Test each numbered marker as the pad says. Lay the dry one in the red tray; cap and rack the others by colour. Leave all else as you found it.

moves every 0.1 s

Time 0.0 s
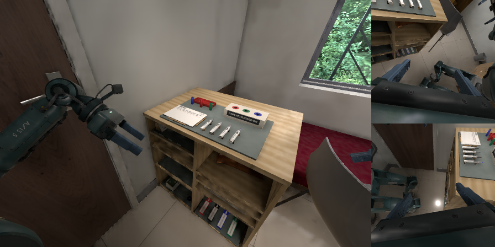C534 R586562288431564535534487593110e630572208 L470571326574567491522463410110e385572284

hold
B503501498
B512503493
B524506487
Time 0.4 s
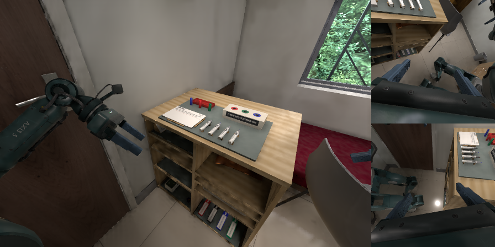C534 R586562288431564535535487593110e630572208 L470571326574567491522463410110e385572282

B536509481
B546511476
B553512472
B558513469
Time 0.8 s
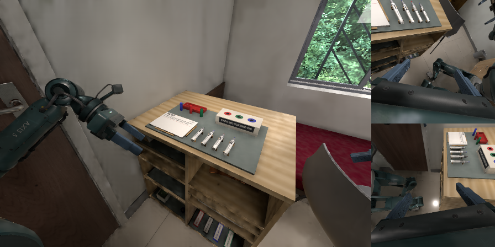C534 R586562288431564535535487593110e630572207 L470571326574567491522463410110e385572279

B561514467
B561514466
B559514468
B554513471
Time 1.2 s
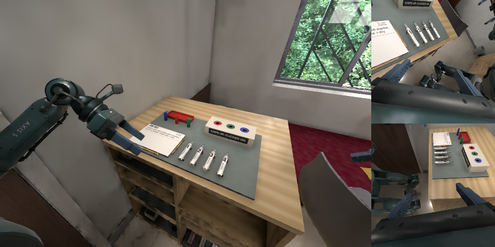C534 R586562288431564535535487593110e630572206 L470571326574567491522463410110e385572279

B548511474
B539509478
B529507484
B517504491
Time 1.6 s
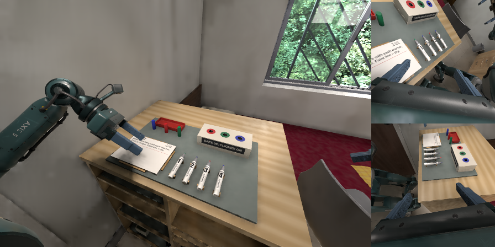C534 R586562288431564535534487593110e630572207 L470571326574567490522462410110e385572282

hold
hold
hold
hold
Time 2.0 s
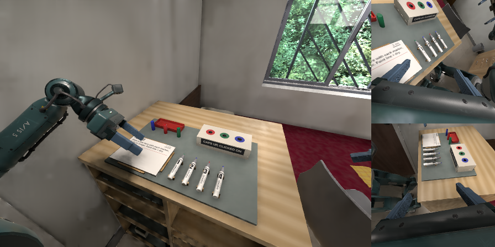C534 R586562288431564535534487593110e630572208 L470571326574567491522463410110e385572284

hold
hold
R492502503499504500460 L501500504500499501460
R482504508497508500460 L502501509501498502460
R470507513495514499460 L504501514501497504460
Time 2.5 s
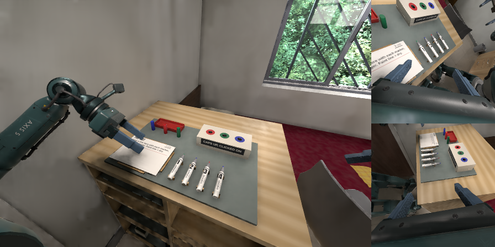C534 R582563289433565537540489591098e630570208 L471571328573568492524464410099e386572285

R463508516494518499460 L505501517501496505460
R469506513495515499460 L504501515501496505460
R478504508497510500460e507468501 L503501512501497504460
R483504507498509500463e504479506 L503501511501498503466
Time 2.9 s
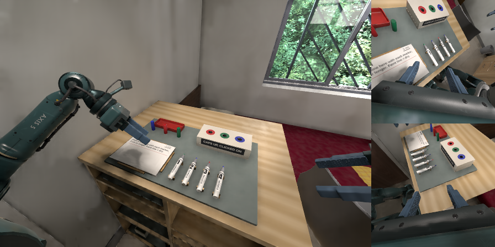C534 R569566295444569545559495581062e634556208 L473571334568573497531467411063e391572291

R485504507498508500500 L503501511501497503500
R484503507497508500500 L502501510501497503500
R480504508496510500500 L503501513501497504500
R470508512495514500500 L505502521502495506500
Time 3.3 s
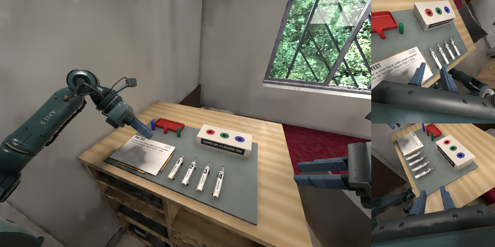C534 R562568298451572549569498572034e634560220 L474572339564577501537470412038e394571295

R461510516494519500500 L507502527503494508500
R455510518493522499500 L508502531503493509500
R453510519492523499500 L508502532503492509500
R452510518492524499500 L507502532503492509500
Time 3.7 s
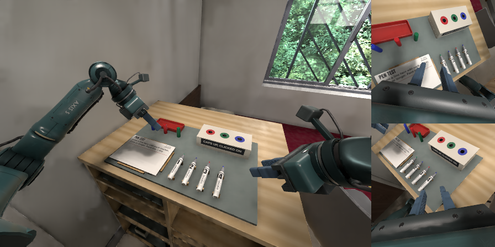C534 R543573306468578554588503547034e621570256 L477573352553584510549479415038e403568304

R452510517492524499500e445487572 L507502532503493509500
R452511516492523500500e449471558 L508502532503493509500
R452512516492523500500e450463548 L508502532503492510500
R452512516492523499500e445461541 L507504531503492509500
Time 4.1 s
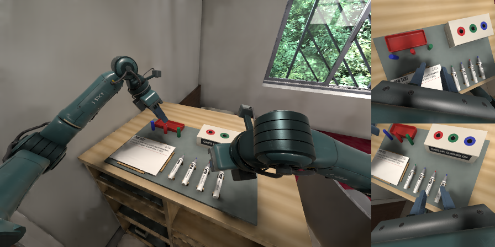C534 R521578314489585552599505512034e597559284 L481574367538591519561491421038e413563312

R453511516491523499500e443462532 L506506528502493508500
R452511515491523500500e442463524 L505509521502495506500
R453512515492522501500e441465516 L504511514502497504500
R458517515492520500500e448470508 L501511507501498502500
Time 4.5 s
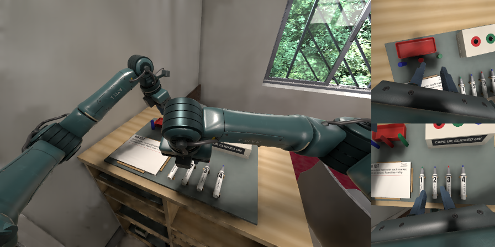C534 R501583321509590542597502477034e571543295 L483578376527593524567499426038e421561316

R465521515493517501500e455482503 L500508502
R480521512496510501500
R494516508498504502500
R499510503499501502500
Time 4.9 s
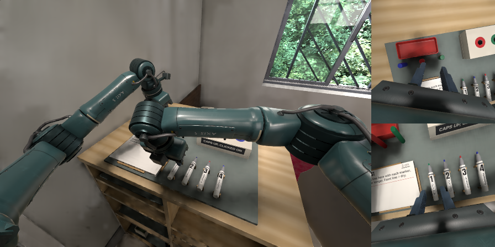C534 R492590326516592535592499460034e558539296 L483579377527593525568500426038e421561316

hold
hold
hold
hold
hold
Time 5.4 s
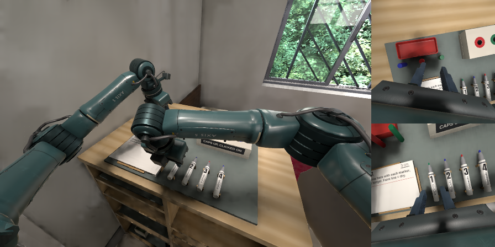C534 R492591326515593534592500460034e558540296 L483579377527593525568500426038e421562316

hold
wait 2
R502509504
R504518508
R505522510
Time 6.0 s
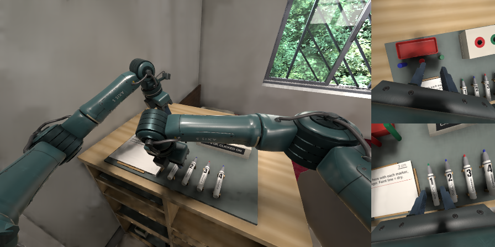C534 R493596329515593534592500460034e558542296 L483579377527593524568500426038e421562316

R504522510
R504519508
R503514506500500500465
R502508503
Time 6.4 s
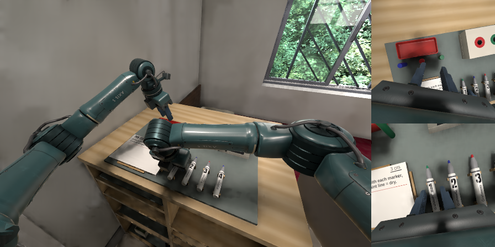C534 R494604332515593534592500460029e559546296 L483579377527593525568500426038e421562316

hold
hold
hold
hold
R499499500
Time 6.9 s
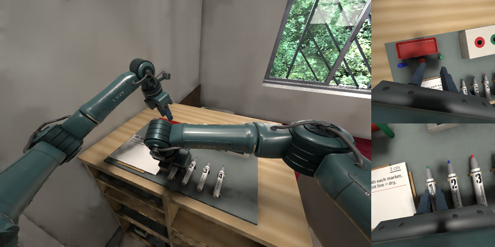C534 R494604332515593534592500460014e559546296 L483579377527593525568500426038e421562316

R499492500
R498483500500500502500
R491475501498503508500
R482473503497507515500
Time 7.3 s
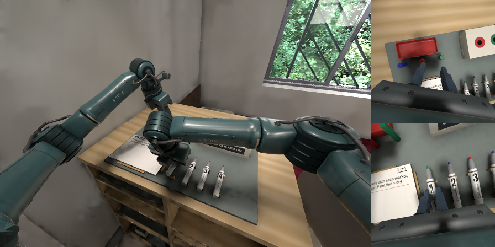C534 R492597332510594533591504459014e560544296 L483579377527593524568500426038e421562316

R474480505496510520500
R469489505495512524500
R467493505494512525500
R468493507494512525500
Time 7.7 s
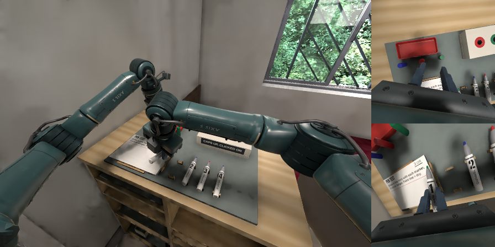C534 R479591334483595526576530443014e560548296 L483579377527593525568500426038e421562316

R468492506495512526500
R468492506495512526500
R468491507495512525500
R469492507495511525500
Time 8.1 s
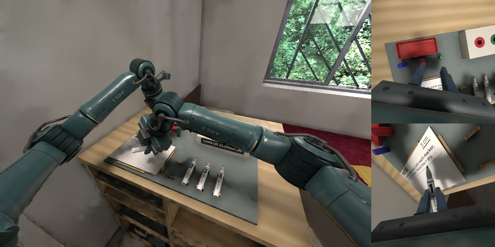C534 R465587337452584525548549427014e559556295 L483579377527593525568500426038e421562316

R474499506496510521500
R480506505496508517500
R488511503498504510500
R496514501
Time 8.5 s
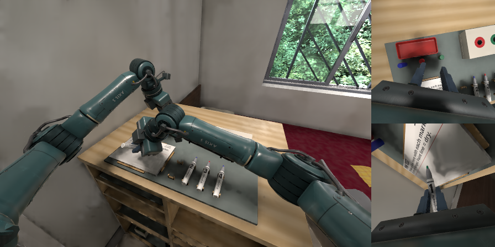C534 R456589339435571527526554420014e558566293 L483579377527593524568500426038e421562316

R499509500
R500503499500500500500
hold
hold
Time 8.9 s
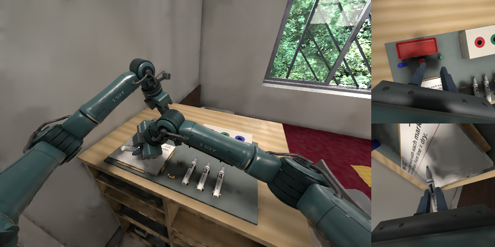C534 R456591339435571527526554420014e558567293 L483579377527593525568500426038e421562316

R503503500
R505505499
R505506498
R504506498500501500500
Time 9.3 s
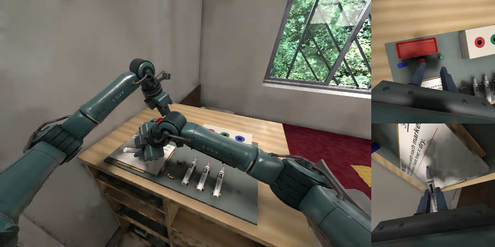C534 R457593339435571527526554420014e560568292 L483579377527593524568500426038e421562316

R505504498
R506505497
R508505497
R509505497
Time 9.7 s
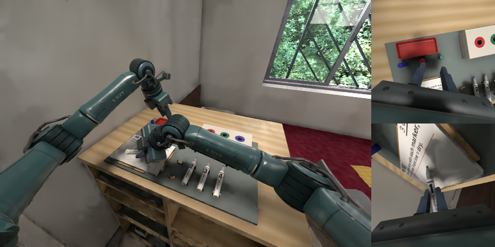C534 R459593338434570529525556421014e563570292 L483579377527593525568500426038e421562316

R510505497
R510505497
R510505497
R509505497
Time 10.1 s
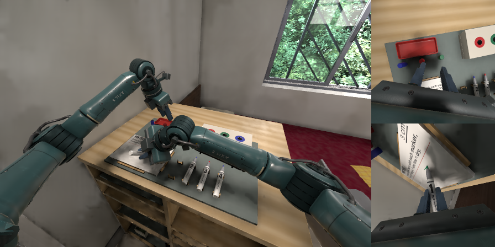C534 R462593337434570529525556421014e566570291 L483579377527593525568500426038e421562316

R510505497
R510505497
R510505497
R510505497
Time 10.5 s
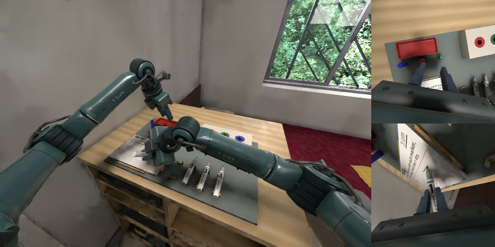C534 R466593335434570529525556421014e569571291 L483579377527593525568500426038e421562316

R509505497
R509505497
R510505497
R510505497
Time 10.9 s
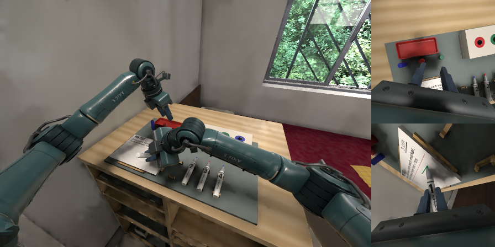C534 R469593334434570529525556421014e573571290 L483579377527593525568500426038e421562316

R509504497
R509503497
R509500497
R509497496
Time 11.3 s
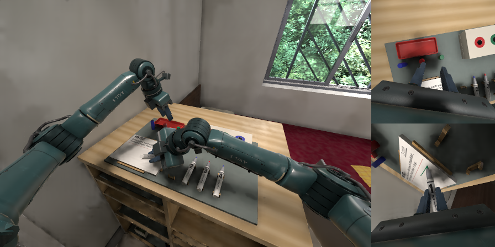C534 R472593332435570528525555421014e576572289 L483579377527593525568500426038e421562316

R510492496
R511489495
R511491495
R509494496
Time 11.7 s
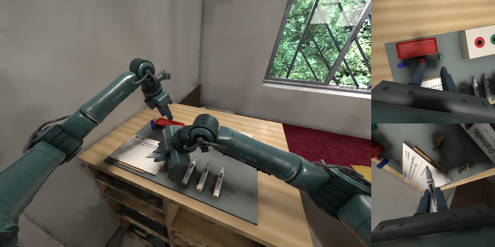C534 R477589330435571528525554420014e580570288 L483579377527593524568500426038e421562316

R505497498
hold
hold
R503498501503497498500 L506506499
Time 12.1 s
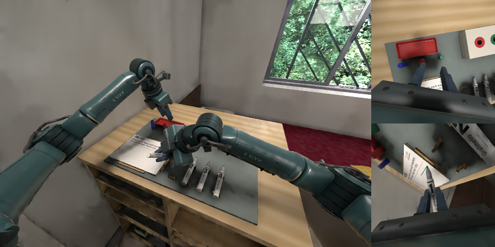C534 R478588330435571528525554420014e581570288 L483579377527593525568500426038e421562316

R506496501508495496500 L512512498
R511494502513493494500 L518519497
R514493502516490491500 L520523498500501500500
R516492503518488490500 L517526501
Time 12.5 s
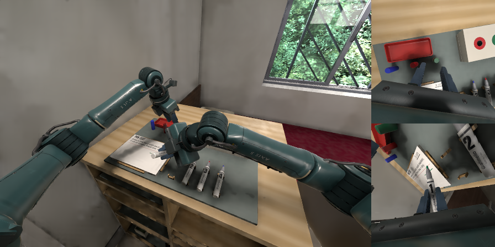C534 R483586331439571534539565434014e585566288 L490587376527593524567500426038e424565316

R516491503519488490500 L512526504
R516490503520488490500e515483497 L508522504
R517491503520488489500 L505517504
R516491504519488489500 L504514504
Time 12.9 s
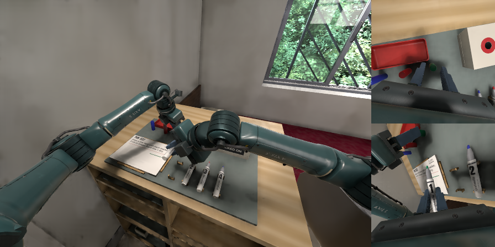C534 R490582332443569544560572465014e592561286 L494597377527593524567500426038e427569316

R515493504519488490500 L503512503500500500462
R515492504519488490500 L502506502
R515493505520488490500
R515494506520488490500 L500500500
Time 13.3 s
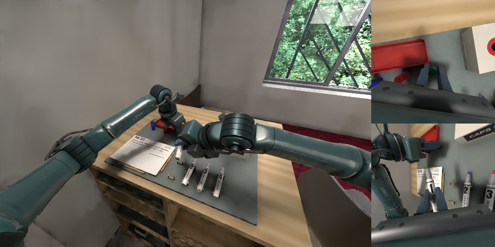C534 R497579334444564553575566499014e599557283 L495601378527593524567500426017e428570316

R515495505519488490500
R514496505519488490500e516492490
R513496506520488490500e515491490 L500498500
R513497507520488489500 L500491500
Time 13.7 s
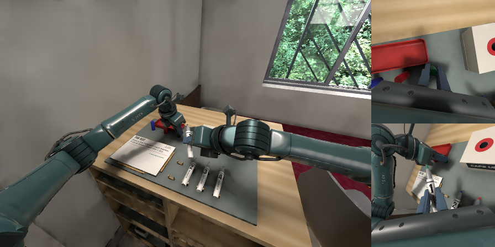C534 R503577336443555561581549532014e606554279 L495601378527593524567500426016e428570316

R513498507519488489500 L500481499
R513498507519488490500 L501468496499502497500
R513498507519488490500 L501458493496505493500
R512498507519489490500 L502451486491509487500e499488503
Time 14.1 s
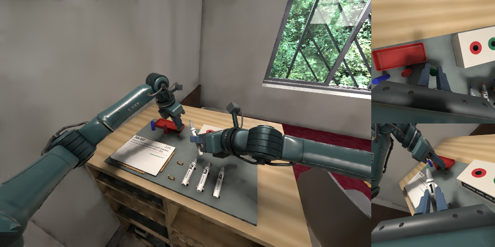C534 R509576339439546565578522558014e611552274 L496587377533592521564494424016e428565317

R512499506517490491500 L503448479488512481500
R509499505513492494500 L504448476487514479500
R506499503509494496500e504492496 L504447475486514478500
Re502494499 L505451475486514478500e502490503
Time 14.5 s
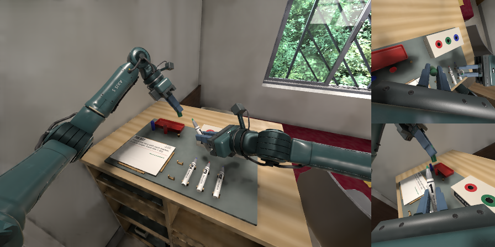C534 R513576342435539566571501570014e615550271 L497564367561579494542462417016e427561318

R500500500501499499500 L506460475487514480500e501492502
R500500500 L510479476490511483500
L513499479492508487500
L513510484494506492500
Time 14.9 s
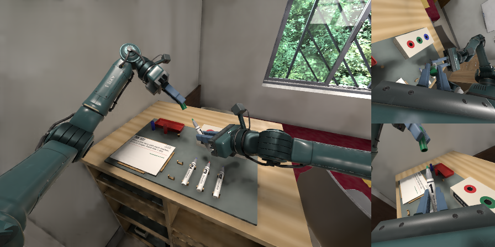C534 R513576342435539565571500571014e615549270 L501553356576558471515441420016e428563318

L510511489497504495500
L506507494
L502503498499500499500
hold
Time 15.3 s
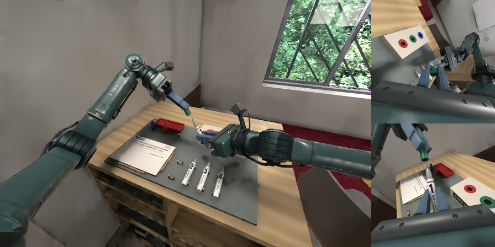C534 R513576342435539565571500571014e615549270 L504556353578553467509438422016e428567317

hold
L504504497501500501500
L509509494
L511512492
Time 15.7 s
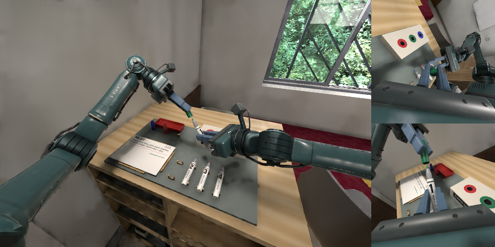C534 R513576342435539565571500571014e615549271 L506558352577554467510439422016e429568316

L510514491
L509514491501499500500
L509514491
L508513492500500500500
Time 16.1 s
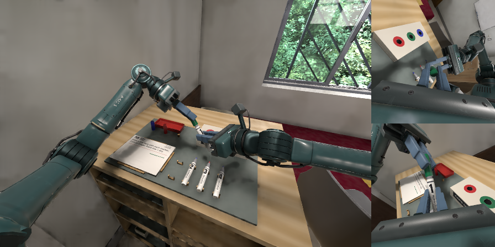C534 R513576342435539565571500571014e615549271 L510564348578554468510439421016e428573314

L507513493
L508515492
L509515491
L508513492
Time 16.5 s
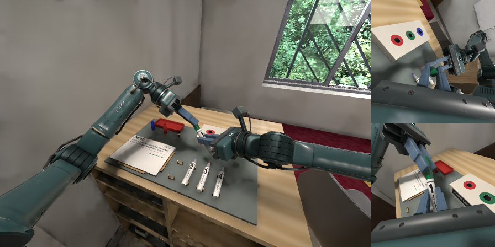C534 R514578341436541565571500570014e616550270 L511567346579553469510439421016e427576313

hold
L503504497
L500498501
L497494503
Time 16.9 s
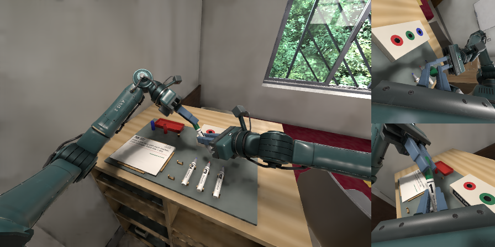C534 R514577341436540565571500570014e616549270 L511566347578554468510439421016e428575314

L495492505
L496494504
hold
hold
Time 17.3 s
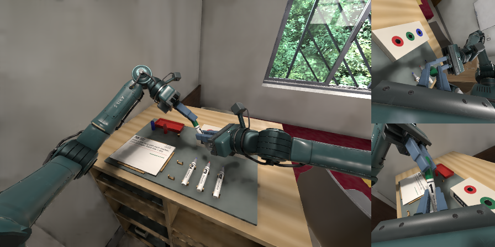C534 R513575342435538566571500570014e615549271 L510564348578554468510439422016e428573315

L498498502
R500500500500500500500
hold
hold
hold
R500500500
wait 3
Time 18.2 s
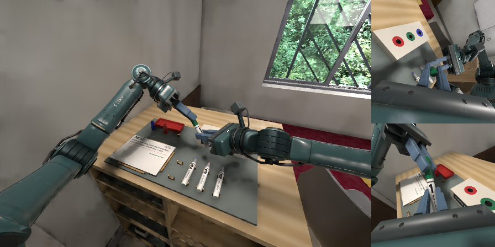C534 R512575342435538566571500570014e615549271 L510564348578554468510439421016e428572315

R501500499500500500521
hold
R500500500
hold
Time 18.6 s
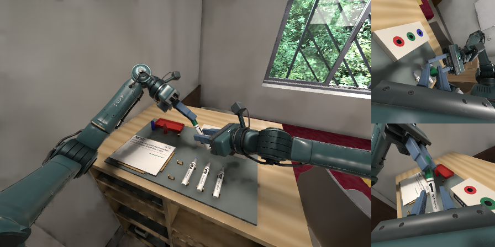C534 R513575342435538566571500570035e615549271 L510564348578554468510439421016e428572315

hold
R505499495 L498497502
R512496487500500499500 L495492505
R515494480496505499500 L498487508502498503500
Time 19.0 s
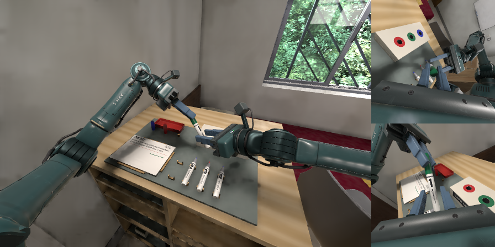C534 R515574339435539566571500570035e617549268 L508562349577554468510439421016e428571315

R514495475490513498500 L504485510506496508500
R506500478486519497500e493492508 L516488509509493513500
R495507485483523497500e476490527 L528494506512491517500
R488512490482525497500e463490538 L534498504513490519500
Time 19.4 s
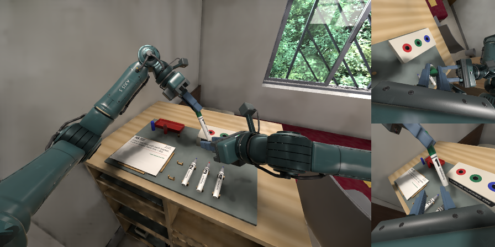C534 R517575331455554571587509548035e615546271 L515558353568571483528453416016e434561320

R486513491482525496500 L536499503514489519500
R486512491482525496500 L536497503514489519500
R486512489481525496500 L535498503513489520500
R486512488481525496500 L531499506512491517500
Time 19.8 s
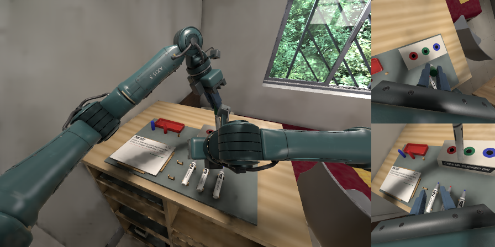C534 R511580326485575564599512509035e594542287 L531557354544589509552483416016e449547322

R485512488482525496500 L526502510510493513500
R485515489482525497500 L520506514506496508500
R487520491482525497500 L515508516503498504500
R491521496486518497500 L510509516
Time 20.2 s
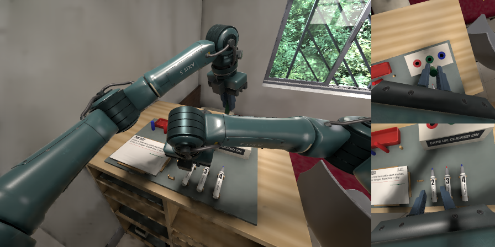C534 R505587321511591541595503468035e574544295 L541559360529593521559500419016e463540320

R497521501493509498500 L507508514
R501515503e499489500 L504505509e505500499
R501506502 L502502504e502502499
hold
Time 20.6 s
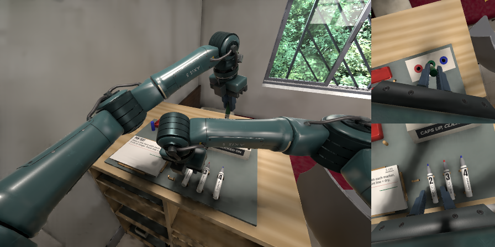C534 R504593322516593534592499460035e571543295 L543562364530593522559500419016e466540320

hold
hold
hold
hold
R500500501
